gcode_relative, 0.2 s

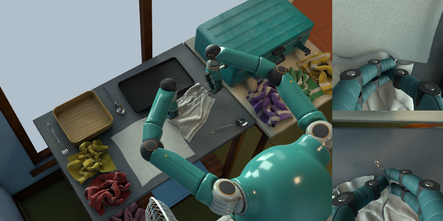R 604 -120 829, -21 -1 -98, -97 -8 21, 0, tips 0 -7 145, 12 5 146, -12 7 145. L 602 131 808, -2 -5 -100, 100 7 -3, 0, tips 0 5 146, 12 1 145, -12 -3 148. Base. Camera -211 707 2466, 43 -29 -85, -53 -85 2

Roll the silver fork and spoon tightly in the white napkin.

T1 G91 G1 X-13.4 Y1.5 Z15.7 A0.4 B-2.5 C0.0 S0.0
T2 G91 G1 X0.8 Y-2.6 Z-1.0 A0.0 B0.0 C0.0 S0.3
